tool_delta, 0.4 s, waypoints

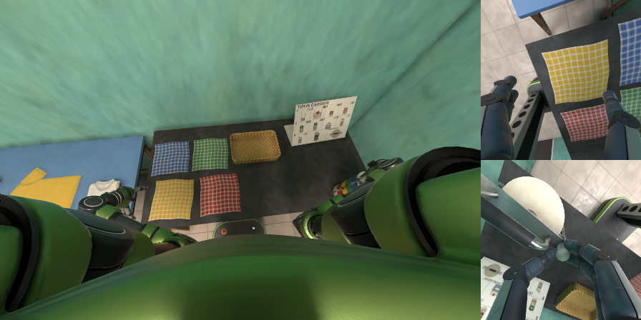R 585 737 254, 0 100 0, -70 0 -71, 9, tips 0 -13 145, 12 13 146, -12 13 146. L -497 798 153, 0 100 0, 24 0 97, 126, tips 0 75 145, 12 -74 147, -12 -74 147. Base. Camera 1027, 0 90 43, 100 0 0

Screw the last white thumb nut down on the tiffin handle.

R500500500500500500510t500495500i500505500m500505500 L500500500 B500500500
